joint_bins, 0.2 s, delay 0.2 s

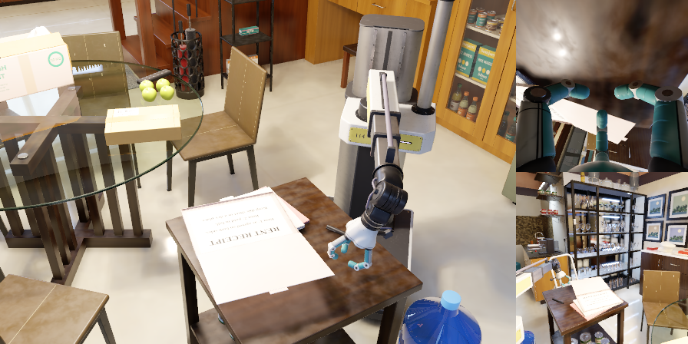R joints -7 113 143 -24 -89 2, 755 -18 67, 6 -40 -92, 100 9 2, 40, tips 0 -28 132, 24 14 132, -25 14 132. Torso joints 533. Camera 1833 42 1058, -80 -23 -55, -28 96 1

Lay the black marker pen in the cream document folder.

135 113 113 148 129 140 72 128 128 128 128 128 128 128 128 128 128
